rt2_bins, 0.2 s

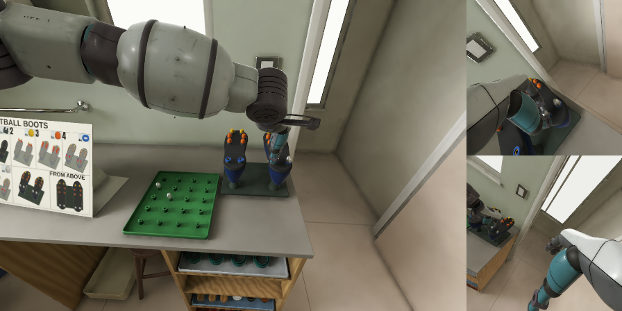R 468 -432 470, 0 0 -100, 100 0 0, 119, tips 21 -14 152, 30 130 154, 6 130 155. L 711 -101 176, 2 1 -100, -93 36 -2, 2, tips 22 -42 153, 25 -73 154, 9 -56 78. Base. Head 3 36. Camera 243 5 514, 81 4 -59, 5 -100 0

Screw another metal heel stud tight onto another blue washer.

0 128 128 128 128 128 128 0 128 128 128 128 128 128 128 128 128 129 128 128 128 128 76 255 128 128 128 128 128 128 128 128 128 128 128 128 128 128
